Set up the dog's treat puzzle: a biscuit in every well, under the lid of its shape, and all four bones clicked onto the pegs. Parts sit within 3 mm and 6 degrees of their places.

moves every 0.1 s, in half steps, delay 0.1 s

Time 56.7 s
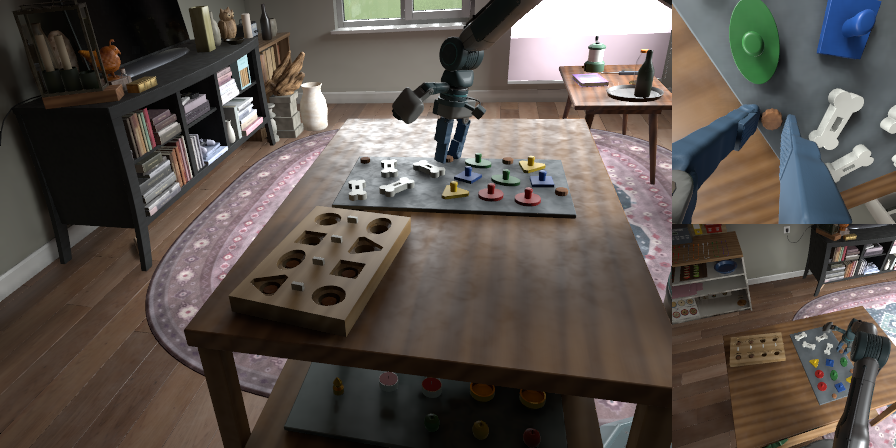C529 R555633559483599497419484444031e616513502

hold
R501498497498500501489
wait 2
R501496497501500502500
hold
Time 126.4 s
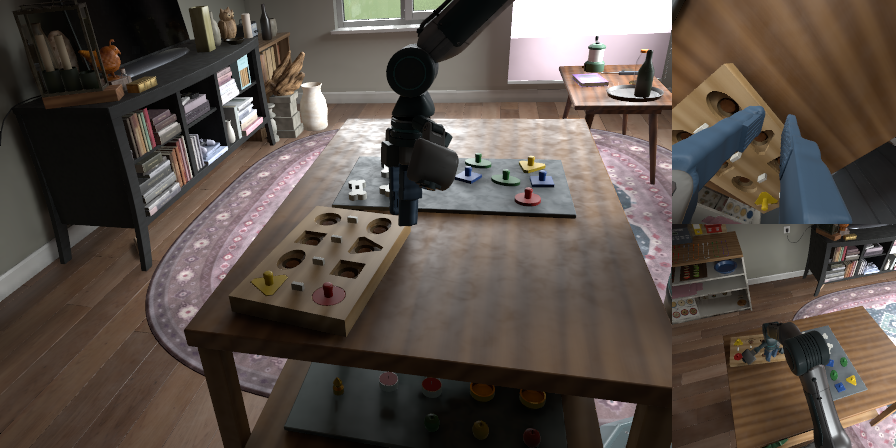C529 R523617455493599491527493404025e601495447

R580498584500478504500
R580498584499478506500
R581498582498480504500
R581498582499480503500
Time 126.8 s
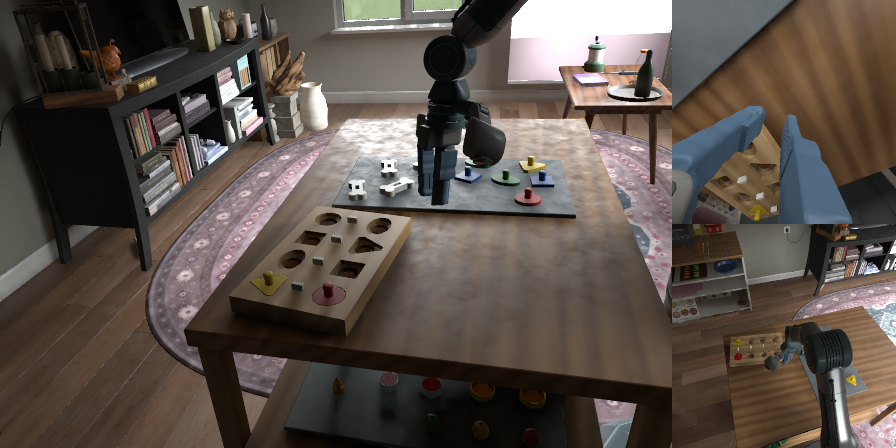C529 R540617473491599488542493410025e610488456

R581498582499478503500
R581498582499478503500
R582498583498478504500
R581498582498478504500
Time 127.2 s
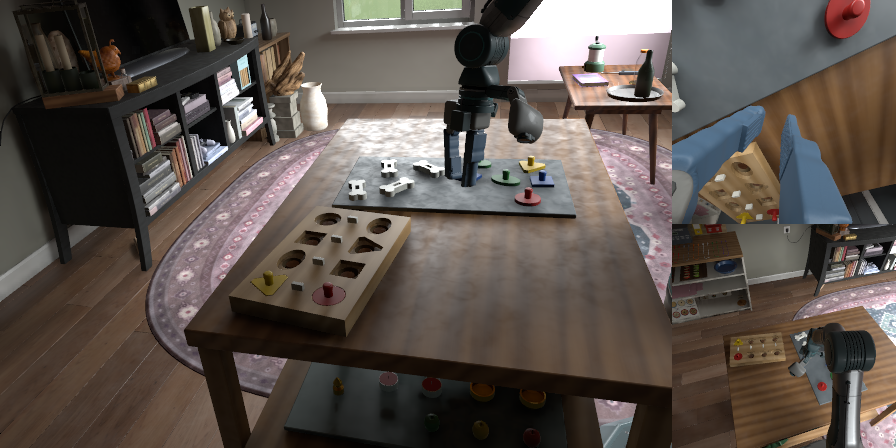C529 R556617490490598485556493417025e619484465

R579498583499480503500
R581498582498482501500
R580498580498484501500
R574500574500488500500
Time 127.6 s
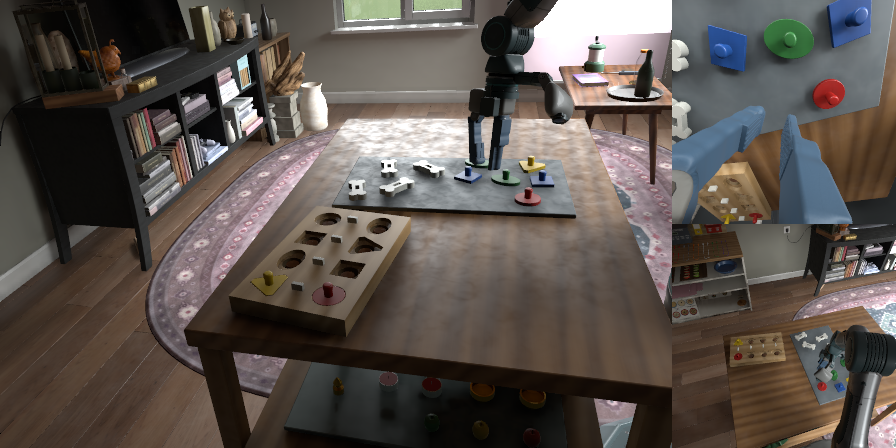C529 R573617507489598481567493427025e627483475

R563504564
R546514547502498499500
R530520529
R515518512
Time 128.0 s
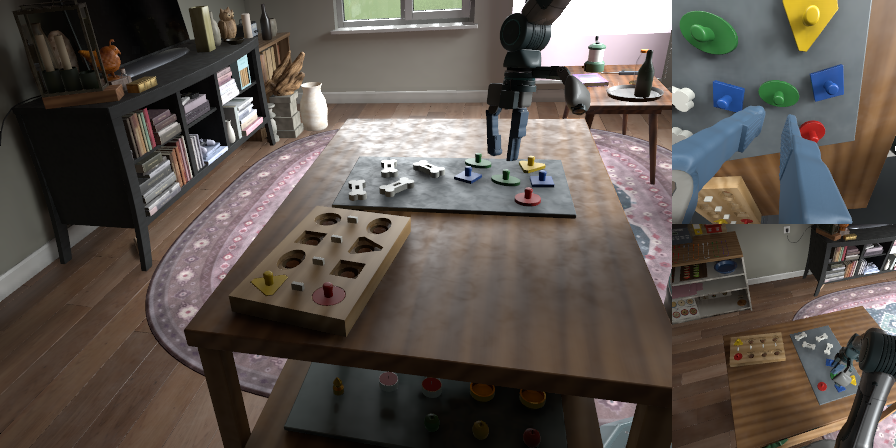C529 R585619519489597480571493430025e633485483

R505510504
R502504499
hold
hold
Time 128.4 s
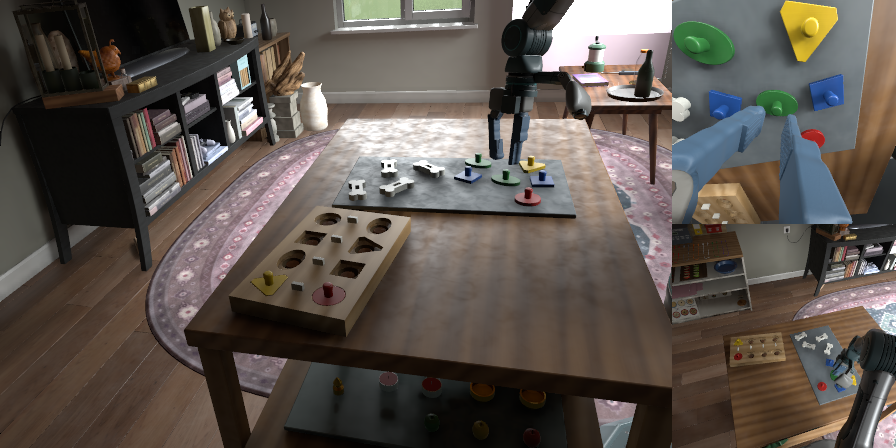C529 R586622521490597480571493429025e633486485

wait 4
R500498496
R499498494
hold
hold
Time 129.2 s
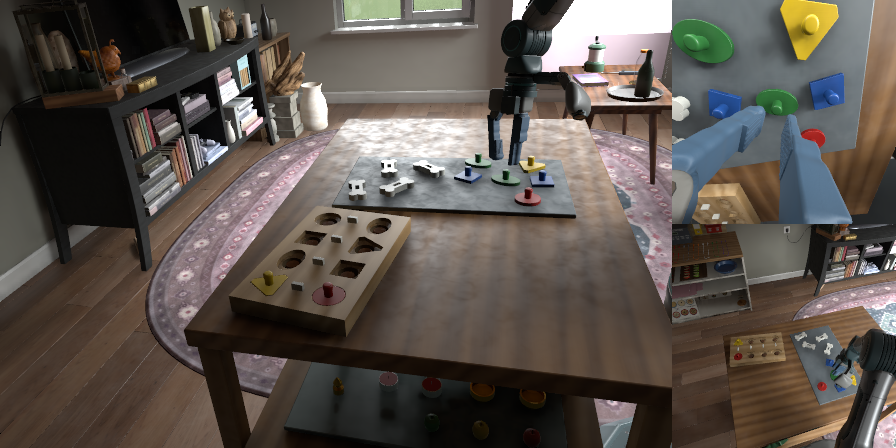C529 R586622520490598480571493429025e632486485

hold
R501512497
R501526497
R501534497
R499530498502500499500
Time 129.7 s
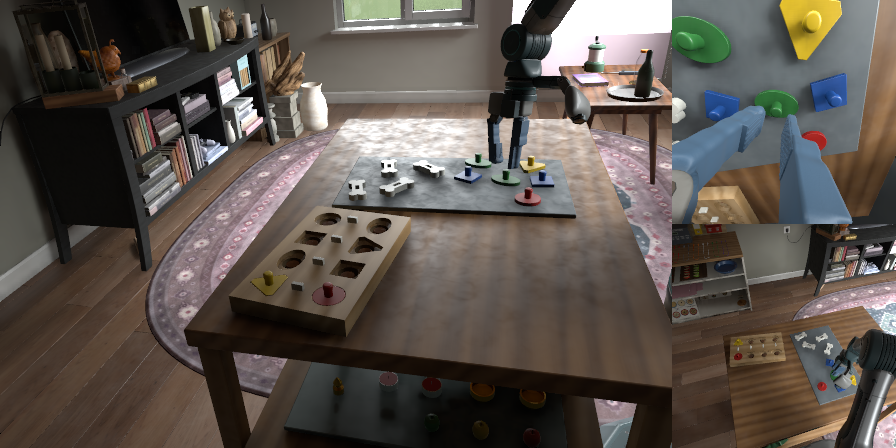C529 R586625520490597480571493429025e631488486

R501522497
R501512497
R503506498
hold
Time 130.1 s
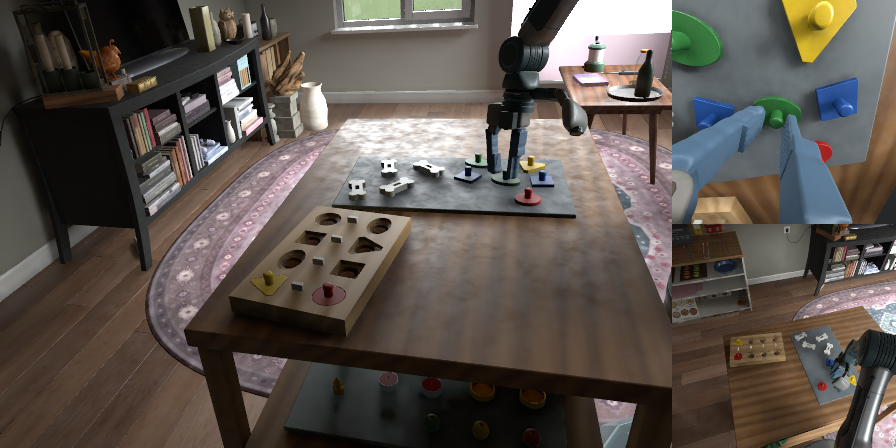C529 R586630520490598481571493429025e629490488

hold
hold
R501496497500500500487
hold
hold
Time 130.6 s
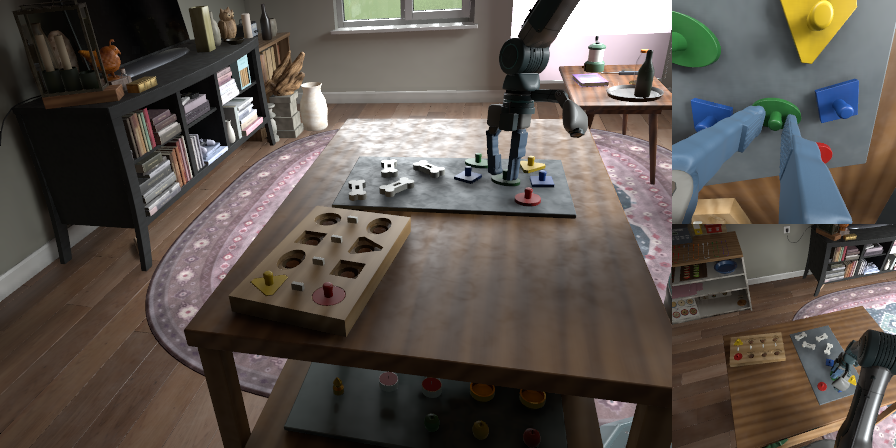C529 R586630520490598481571493429023e629491489

hold
hold
hold
R502472499
R498448497
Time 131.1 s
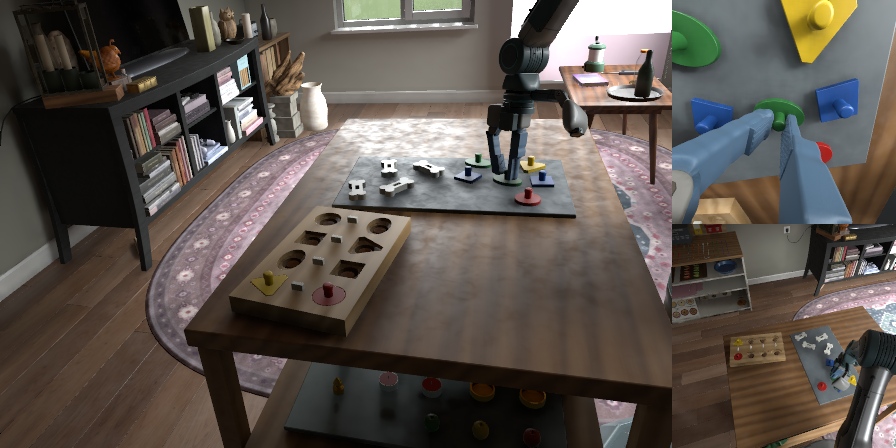C529 R586630520490598481571493429015e629491488

R479430485500504500500
R457430468500510500500
R428452453500520500500
R410480443500528500500
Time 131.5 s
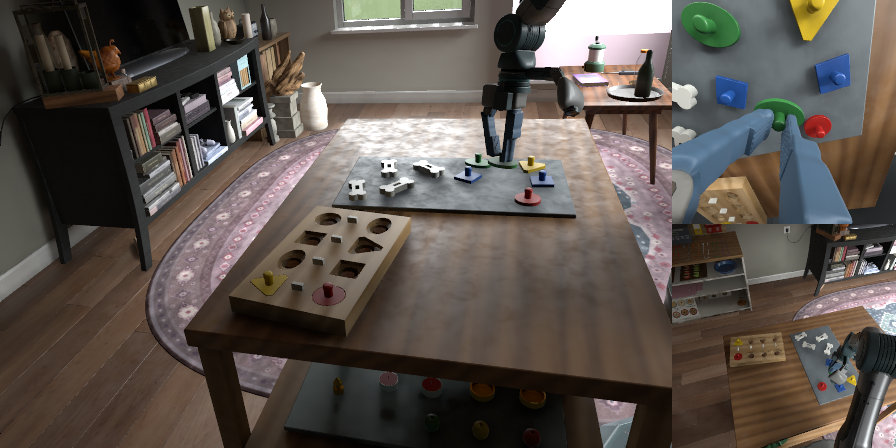C529 R579617516490598482567493426015e631485481

R402498436498532501500
R403500435499532503500
R403498435499534503500
R402496436499534503500
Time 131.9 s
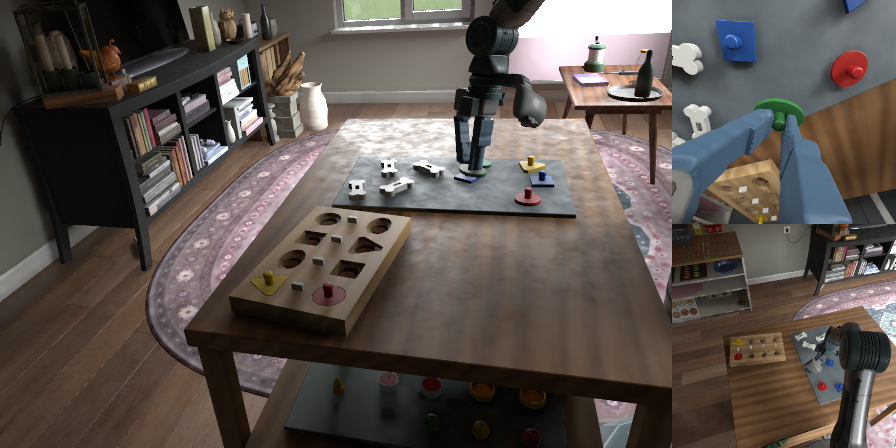C529 R559616504486598485548493413015e624485474

R402496436498534501500
R404498437499534503500
R402498436499534503500
R403498435499532503500
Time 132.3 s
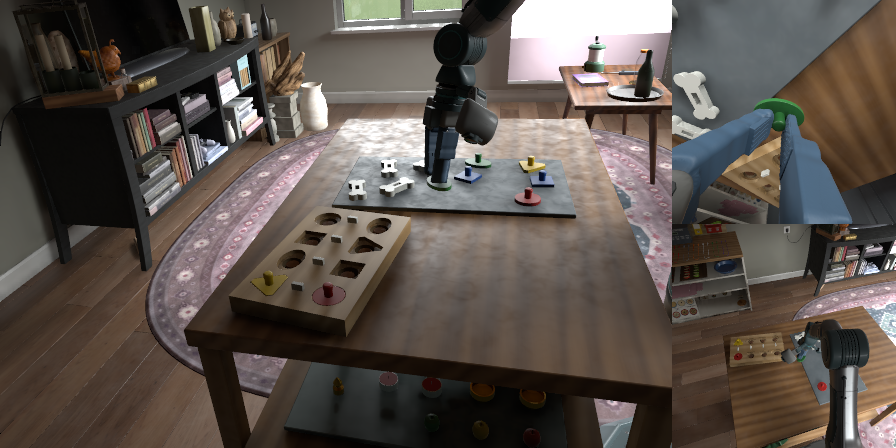C529 R539616491482598489525493403015e615488467

R403498438499532503500
R404498437499534503500
R403498438499534503500
R403498438501534502500
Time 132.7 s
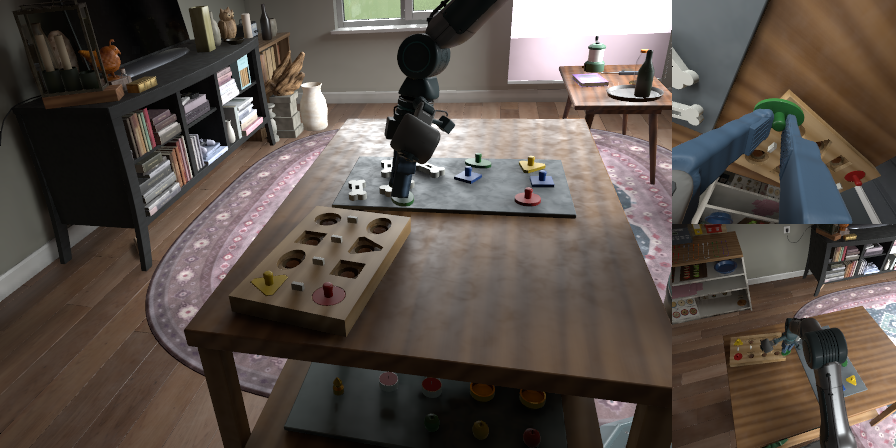C529 R518616478480598493501493400015e605494459

R404498440501534502500
R404498437499532503500
R405498439499532503500
R405496439499532503500
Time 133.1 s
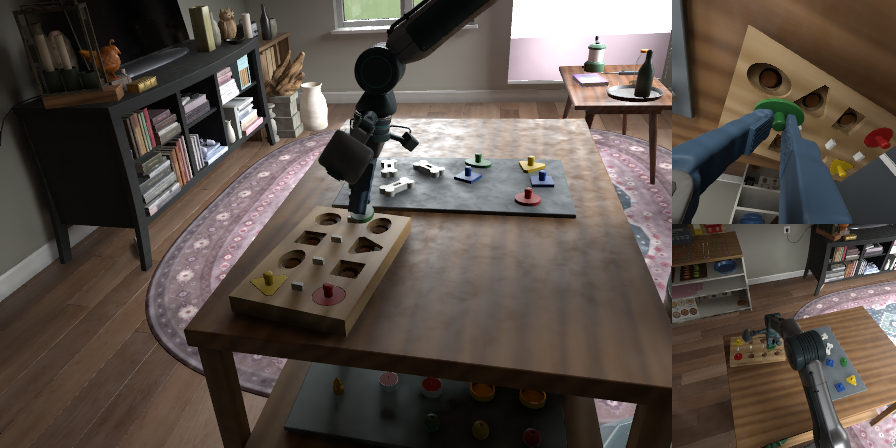C529 R498616465479598498477493403015e594503451

R404496440499532503500
R407498440499528503500
R414506445499518503500
R426512452499508503500
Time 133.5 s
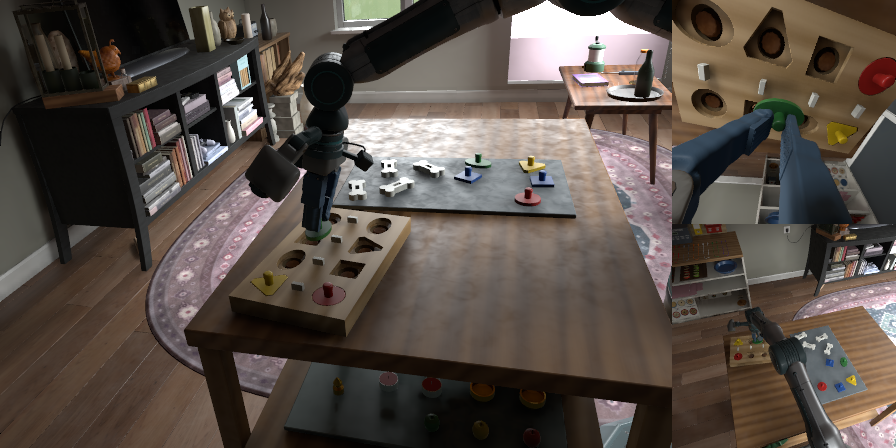C529 R477616452480598503456493410015e583519444

R451524469
R476532484
R492526495
R500512500
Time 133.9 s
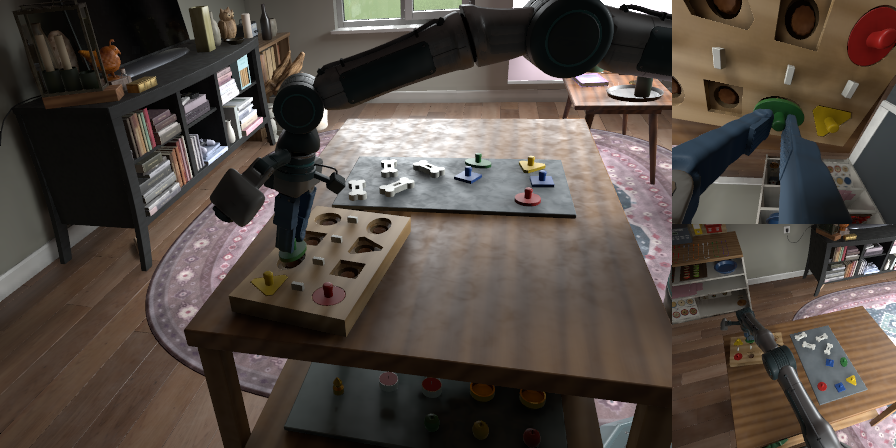C529 R468622446479598503454493411015e575538440

R503504501
hold
hold
hold
hold
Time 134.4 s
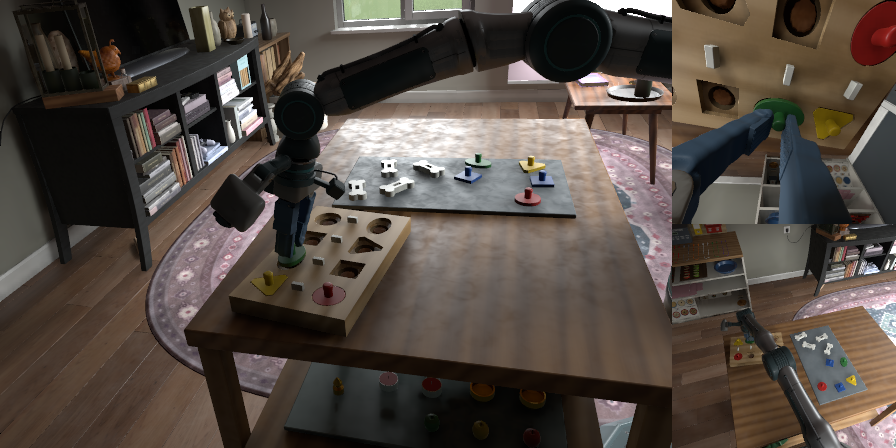C529 R467624446479598503455493411015e575539440

hold
hold
R508496505
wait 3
R502500503500502500500
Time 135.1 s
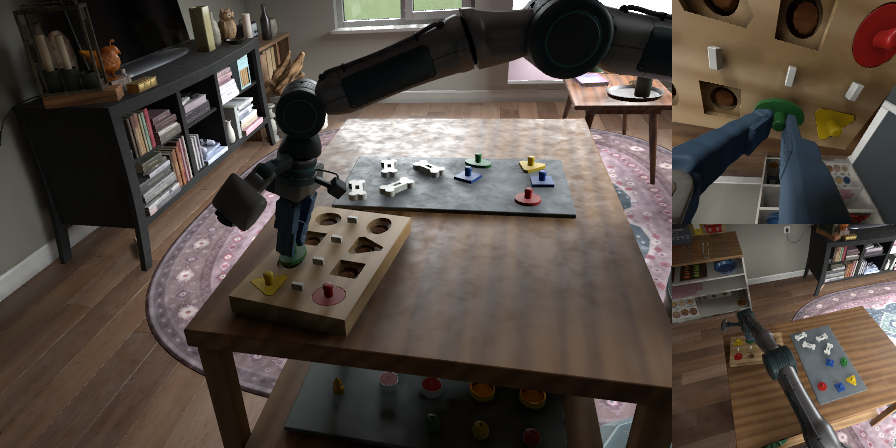C529 R468623447478598503455493411015e575538440

R500502504500504500500
R500506504
R503508501
R503508501
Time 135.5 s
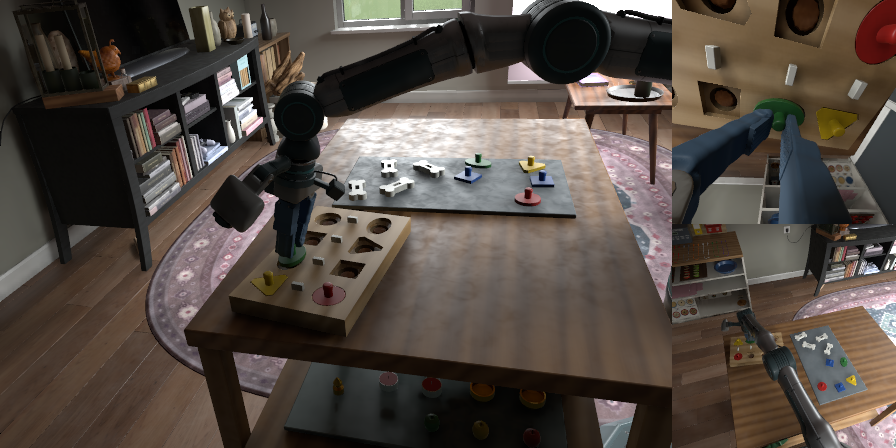C529 R467625447479598504453493412015e574540440

R504510500
R506510501
hold
hold
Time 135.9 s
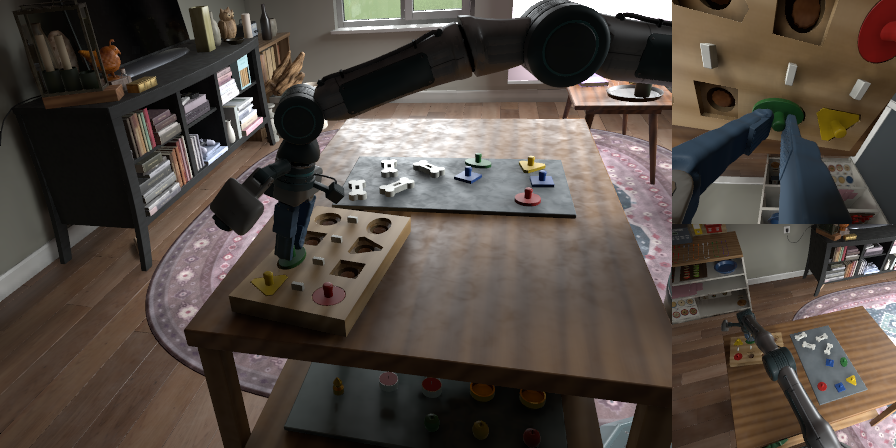C529 R467625447478598504453493412015e574541440

R506504501
R506502501
R504502500
R502502499
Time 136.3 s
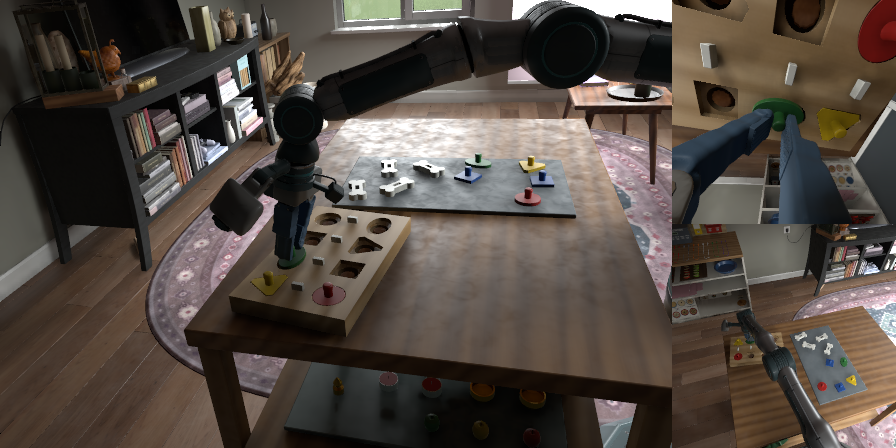C529 R467625447479598504453493412015e574542440

hold
R502504499
R504504500
R504504500
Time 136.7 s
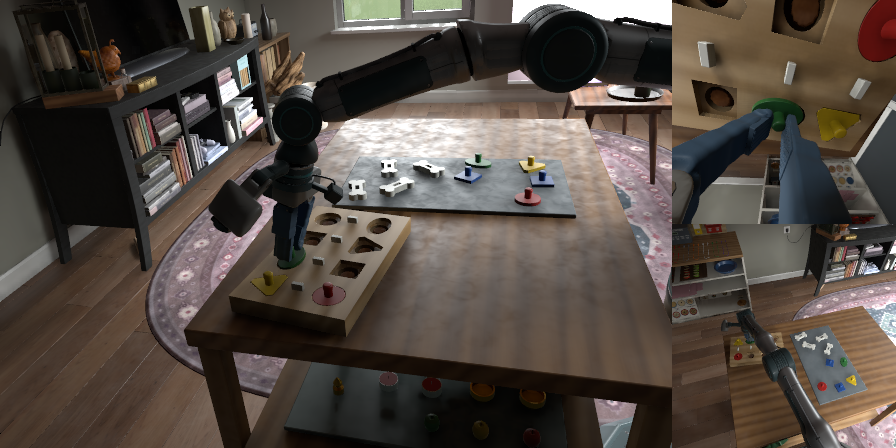C529 R467626447479598504453493412015e574543440

R504504500
hold
hold
R504496502
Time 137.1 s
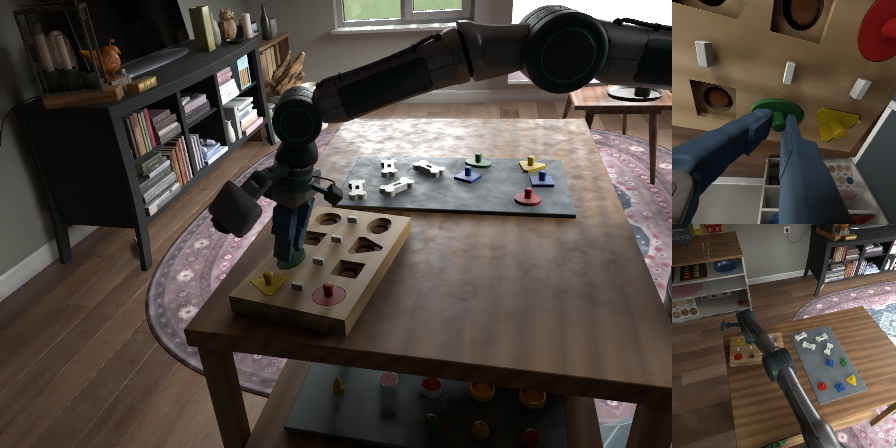C529 R466626447479598504453493412015e574543440

hold
hold
hold
R504498500500500500510
hold
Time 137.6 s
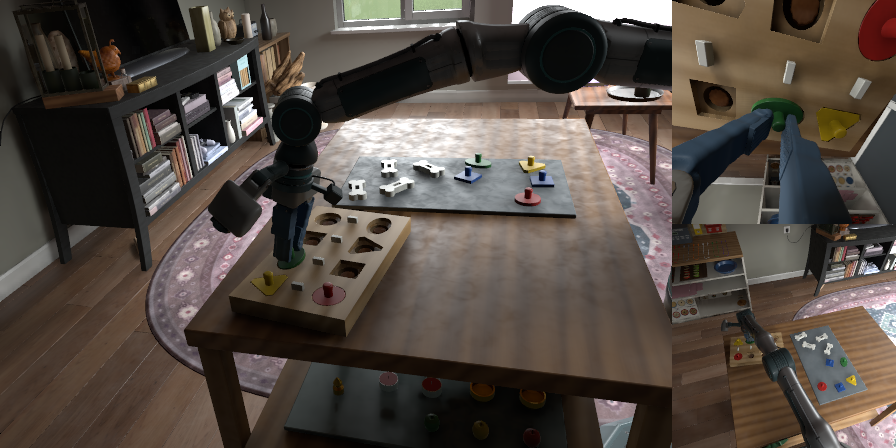C529 R466626447479598504453493412015e574543440

hold
R506496501
hold
R507480503
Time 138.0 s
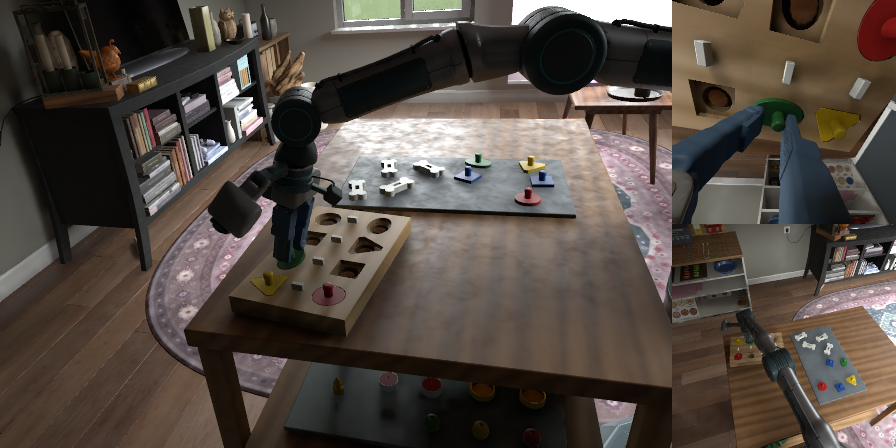C529 R466626446479598504453493412025e574543440

R509462504
R530452522
R558458544499500498500
R578470565498500497500
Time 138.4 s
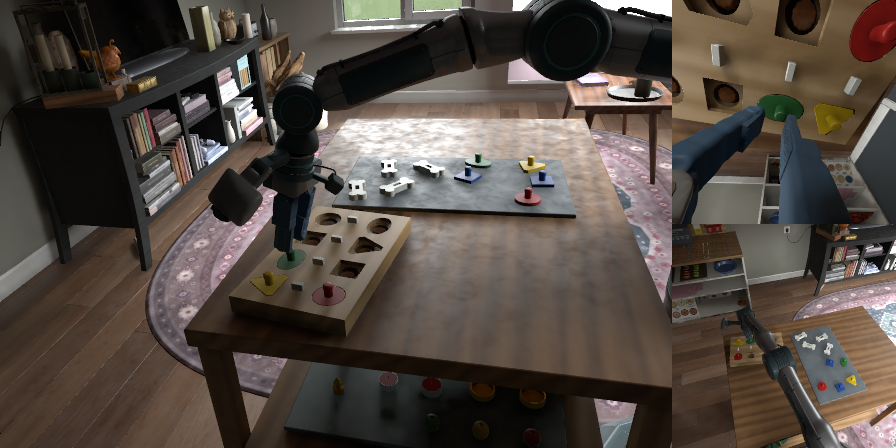C529 R468621448479598504453493412025e576536441

R586486571497500495500
R587498573499500494500
R587498573499500494500
R587498573497500492500
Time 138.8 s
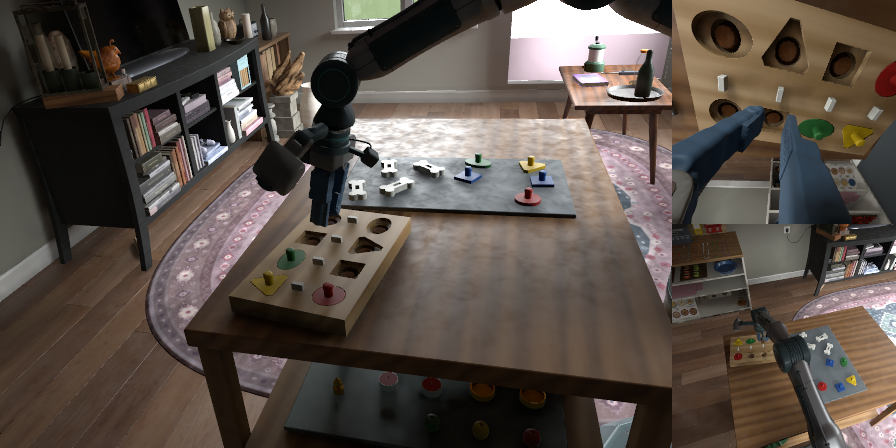C529 R485617462481598502453493412025e585516448

R589496575496500493500
R587498573496500493500
R587496573497500492500
R589498572497500492500
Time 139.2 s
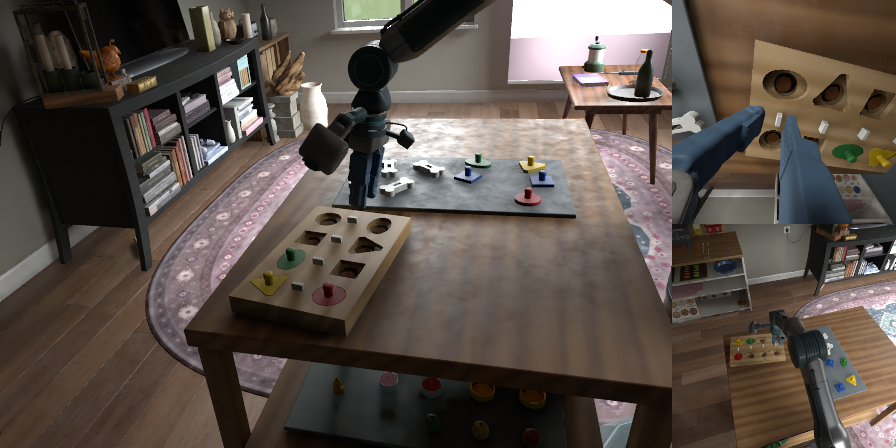C529 R503617477485599500453492412025e593505456

R587498573499500494500
R587498573499500494500
R586496571497500492500
R586498571497500492500
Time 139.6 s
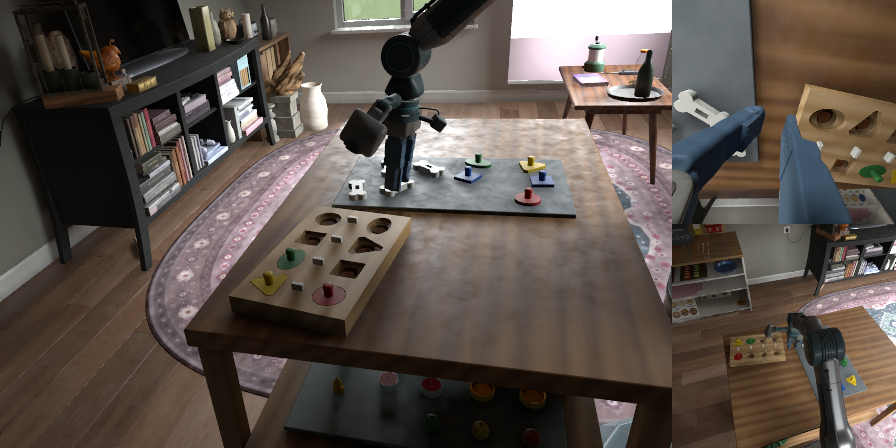C529 R521617492489599498453493412025e602499464

R586498571499500494500
R586498571499500494500
R586496571499500494500
R586498571497500492500
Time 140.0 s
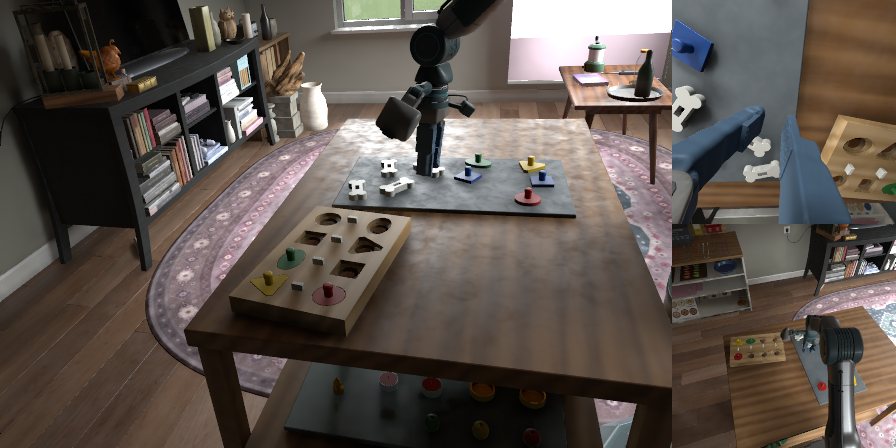C529 R539617508492600496453493412025e610494472

R586498571499500494500
R581498565500500496500
R572500559
R552510543501500497500
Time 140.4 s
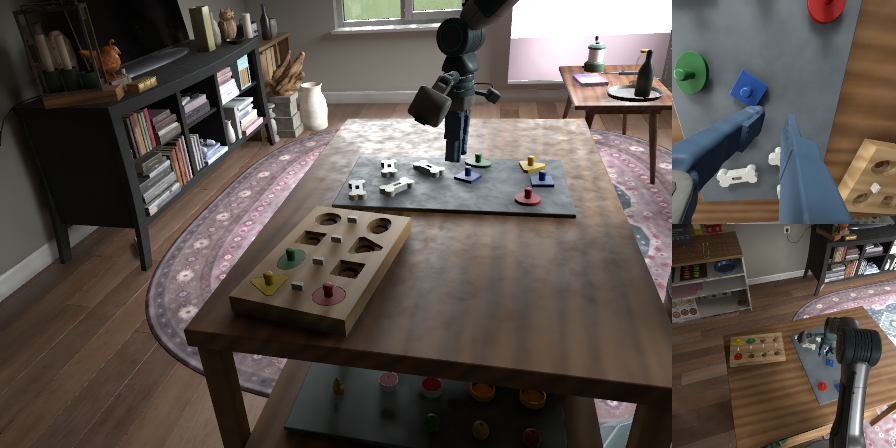C529 R557617522496600494453492412025e618492480

R533520527
R516520511
R508512502
hold
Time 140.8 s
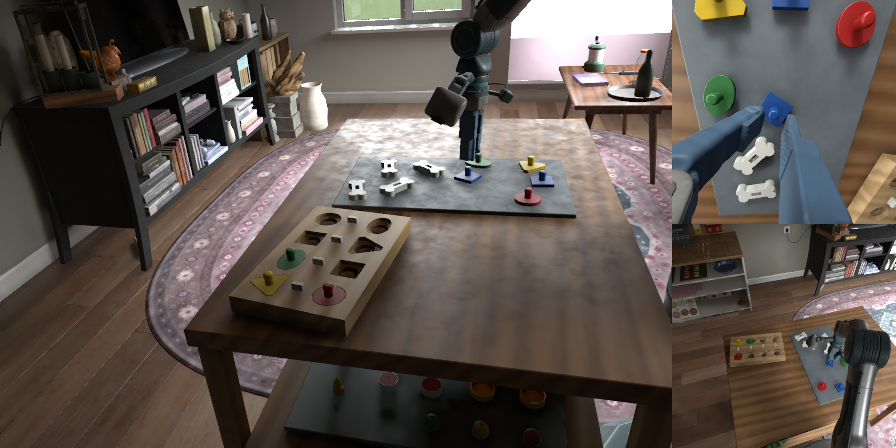C529 R564621529497600493453493412025e620494484

R502498499
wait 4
R501498497
R500498496
R499498494
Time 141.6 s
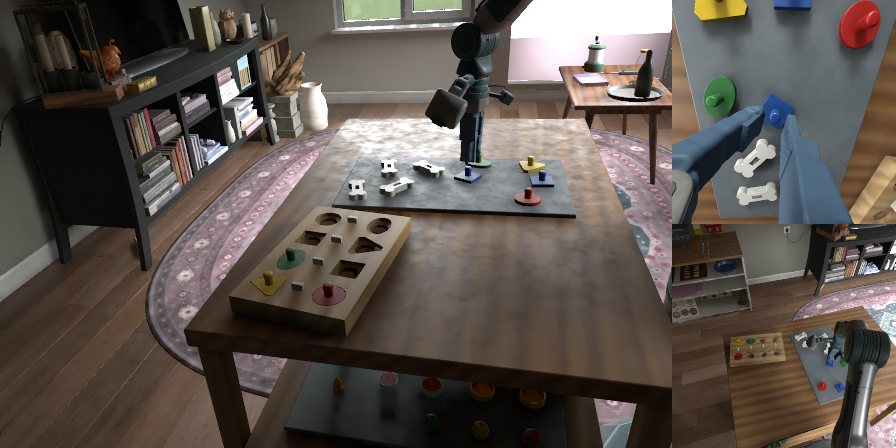C529 R565622529497600494453493412025e620494485

hold
hold
R501500497
R500512500
R500526500500498500500
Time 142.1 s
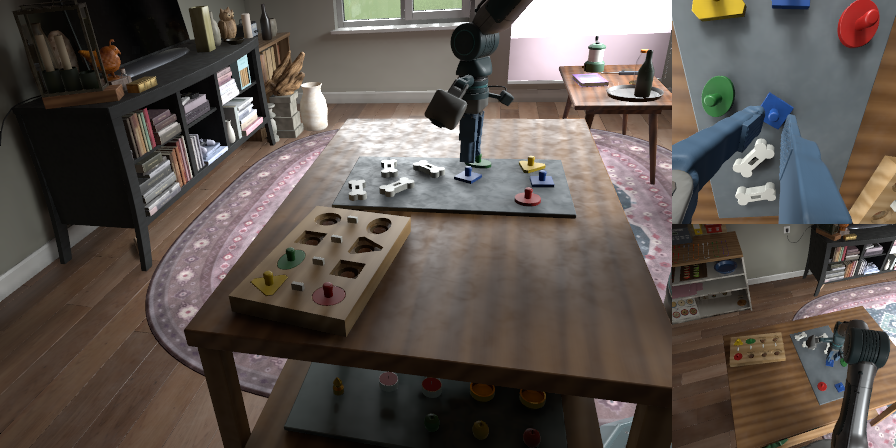C529 R564622529497600494453493412025e619494484

R500534500
R500532500
R502524499
R501516497
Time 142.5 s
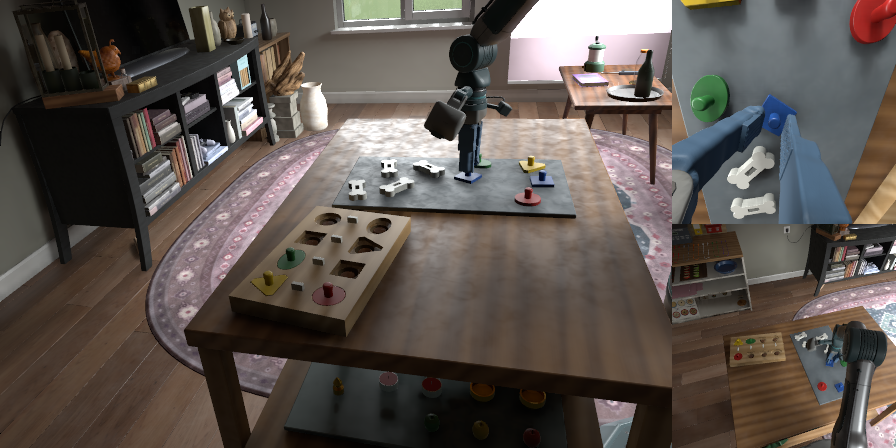C529 R564628529497600494453493412025e617498487

hold
hold
hold
R502498499
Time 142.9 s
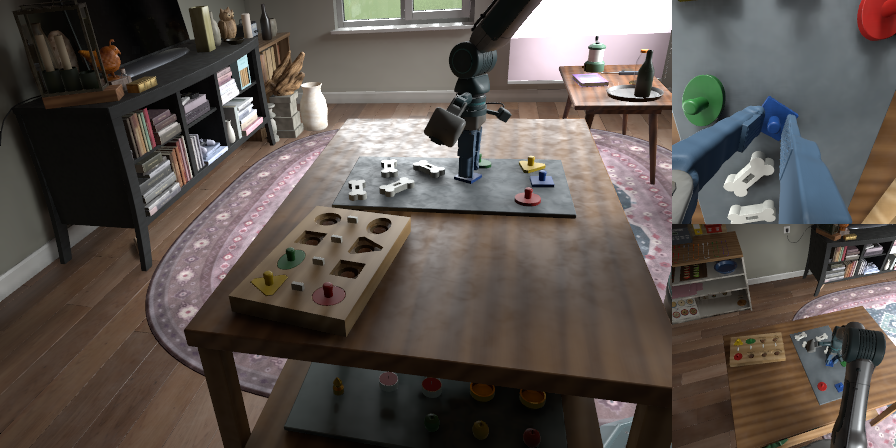C529 R564631529497600494453493412025e616499487

hold
hold
R501496497500500500487
hold
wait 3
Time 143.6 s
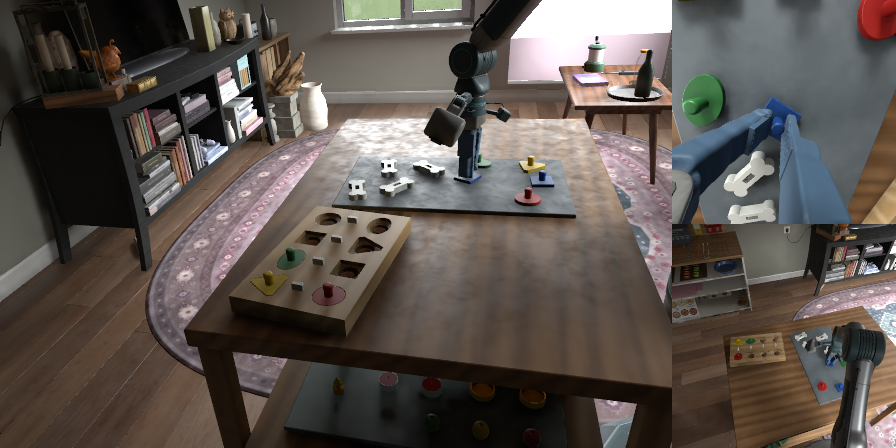C529 R564631529497600494453493412015e616499487

hold
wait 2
R503476498
R500452496
R488430481
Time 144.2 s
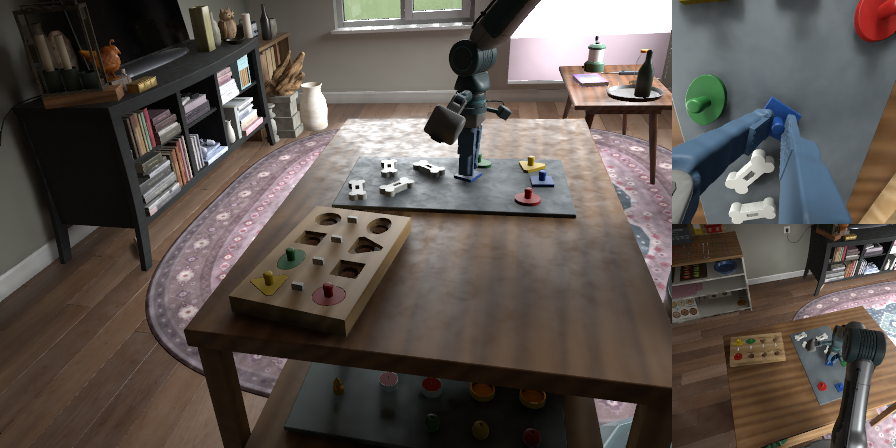C529 R564628529497600494453493412015e617498487

R475430459500496500500
R456452436500492500500
R443480420500490500500
R438496411500490500500
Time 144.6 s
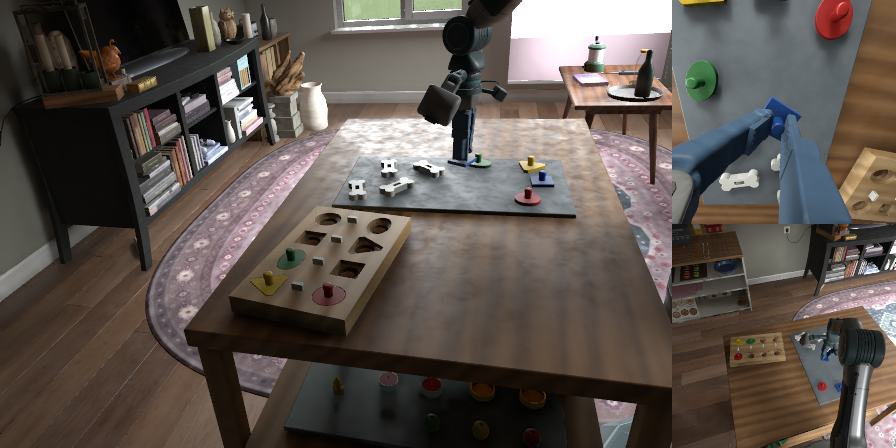C529 R557617520497600494457493410015e618492480

R437498410500490500500
R437496410498490501500
R437496410498490501500
R439498409498488501500
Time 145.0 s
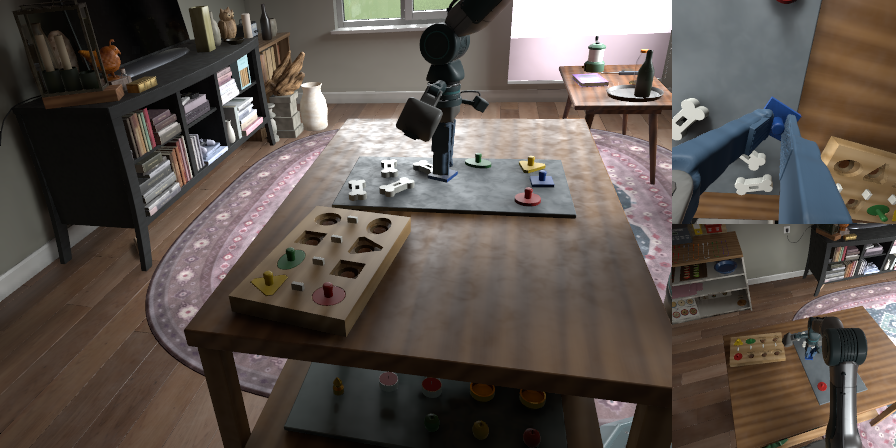C529 R544617502498600494463493407015e611492471

R437498410500488500500
R437498410498490501500
R437498410499490503500
R438498411498488501500
